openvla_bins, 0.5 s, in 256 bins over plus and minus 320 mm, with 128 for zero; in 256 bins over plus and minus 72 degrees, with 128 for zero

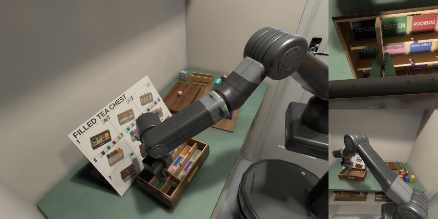R 1 233 657, 19 80 57, 60 -56 57, 4. Base. Camera 667, -11 -76 -64

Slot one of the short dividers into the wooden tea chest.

131 125 130 127 128 127 0 128 128 128
